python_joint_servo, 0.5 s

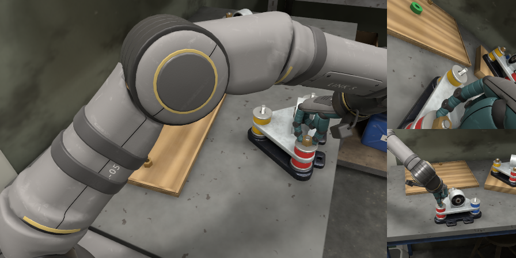R joints 32 44 -18 70 50 80 -113, 481 -252 95, 0 0 -100, 61 79 0, 1, tips 5 29 105, 23 48 105, 5 38 59. Torso joints 531. Base. Camera 12 -246 516, 66 34 -67, 41 -91 -6
arm.servo_j([0.557, 0.766, -0.317, 1.220, 0.874, 1.395, -1.975])
arm.gripper.move(0.001)
arm.move_thumb(0.005, 0.029, 0.105)
arm.move_index(0.023, 0.048, 0.105)
arm.move_middle(0.005, 0.038, 0.059)
torso.move(0.531)
base.move(0.000, 0.000, 0.000)

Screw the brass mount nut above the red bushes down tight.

arm.servo_j([0.556, 0.765, -0.317, 1.222, 0.874, 1.395, -1.975])
arm.gripper.move(0.000)
arm.move_thumb(0.016, 0.039, 0.101)
arm.move_index(0.016, 0.039, 0.101)
